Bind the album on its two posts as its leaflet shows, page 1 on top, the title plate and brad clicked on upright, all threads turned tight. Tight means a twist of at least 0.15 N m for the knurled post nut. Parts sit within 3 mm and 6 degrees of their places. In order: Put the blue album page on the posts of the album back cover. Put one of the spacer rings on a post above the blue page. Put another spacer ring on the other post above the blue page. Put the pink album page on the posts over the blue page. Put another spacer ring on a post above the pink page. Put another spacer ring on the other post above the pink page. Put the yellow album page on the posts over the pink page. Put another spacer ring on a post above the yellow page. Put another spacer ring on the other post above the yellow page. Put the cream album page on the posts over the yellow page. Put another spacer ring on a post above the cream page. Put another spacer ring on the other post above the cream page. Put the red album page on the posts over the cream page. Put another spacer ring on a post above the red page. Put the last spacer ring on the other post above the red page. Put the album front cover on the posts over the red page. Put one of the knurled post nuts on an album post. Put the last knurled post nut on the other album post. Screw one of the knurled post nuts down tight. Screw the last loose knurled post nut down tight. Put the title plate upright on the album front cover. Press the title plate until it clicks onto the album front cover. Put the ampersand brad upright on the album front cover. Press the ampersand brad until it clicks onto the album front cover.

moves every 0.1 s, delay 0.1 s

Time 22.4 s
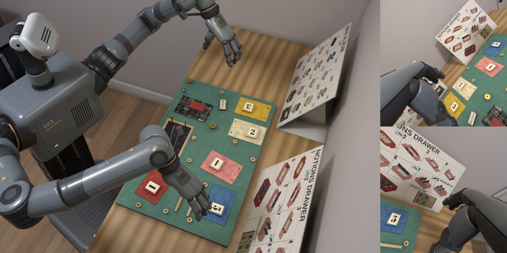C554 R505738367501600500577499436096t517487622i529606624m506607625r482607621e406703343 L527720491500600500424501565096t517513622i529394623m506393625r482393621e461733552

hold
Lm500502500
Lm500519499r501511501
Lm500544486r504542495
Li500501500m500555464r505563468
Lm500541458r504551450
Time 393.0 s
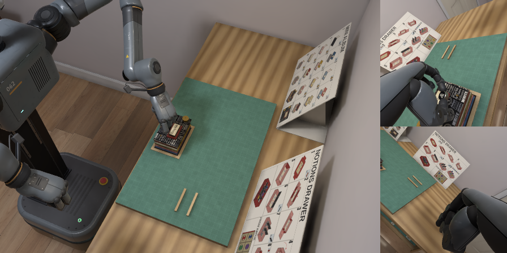C554 R418728359500600500598500480000t523544580i523547624m506544575r487541566e306678355 L478770449500600501446499584005t517469607i525440609m506455563r486457556e443690551

L500508499
hold
hold
hold
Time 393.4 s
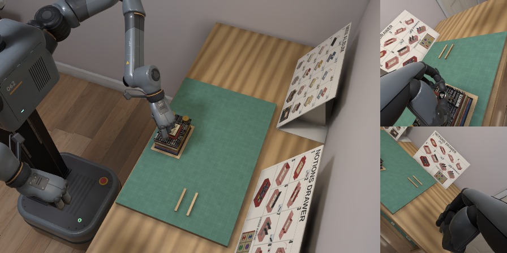C554 R418728359500600500598500480000t523544580i523547624m506544575r487541566e306678355 L477775446500600500445500584005t517469607i525440609m506455563r486457556e445693549

L498504500499497496500
L496509500499495493500
L497509500499496493500
L498507500499497494500
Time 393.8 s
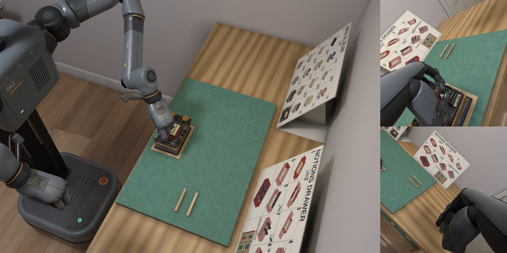C554 R418728359500600500598500480000t523544580i523547624m506544575r487541566e306678355 L476777446505600500442504581005t517469607i525440609m506455563r486457556e445696550

L498507499
L499506499t503495498i500506496
L500504500
hold
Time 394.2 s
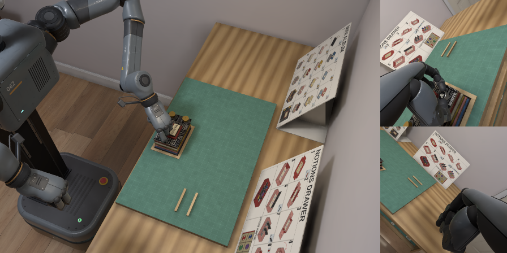C554 R418728359500600500598500480000t523544580i523547624m506544575r487541566e306678355 L476779446511599499440507580005t517469607i525440609m506455563r486457556e445700550

hold
hold
L500500500500503500500
L500500500500505500500t501496499i500505498
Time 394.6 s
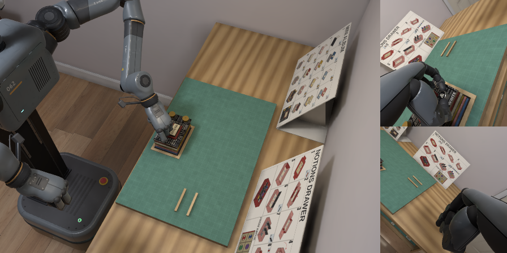C554 R418728359500600500598500480000t523544580i523547624m506544575r487541566e306678355 L476780446511599499440507580005t518469607i525440609m506455563r486457556e445701550

Lt500499500i500502500
L500500501500501500500t500501500i500499500
Lt500501500i500499500
L500500500t500502500i500498500
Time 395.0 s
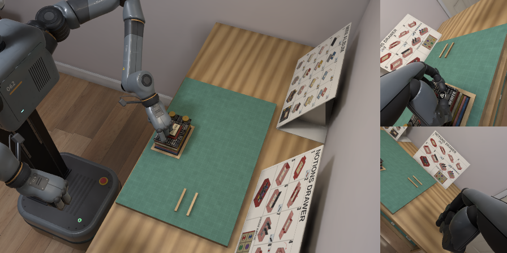C554 R418728359500600500598500480000t523544580i523547624m506544575r487541566e306678355 L476780446511599498444508583006t518470607i525439609m506455563r486457556e445700550

Lt500503500i500498499
Lt500504500i500497500
Lt500502500i500497500m500501502r500501502
L500499500i500497500m500500506r500501505
